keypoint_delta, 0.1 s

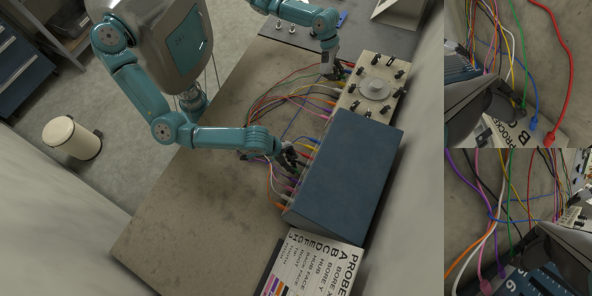R 148 771 229, 46 65 -61, 46 41 79, 2, tips 14 34 124, 16 58 126, 6 44 64. L 373 771 606, 75 66 -11, 47 -41 78, 2, tips 14 -35 124, 16 -59 126, 6 -45 64. Base. Camera 821, -12 92 38, 99 13 0

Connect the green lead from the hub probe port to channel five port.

R504500498503502503499498495t501509498i501492497m500500500 L504500497498502498503498505t501492498i501509497m500500500 B500500500
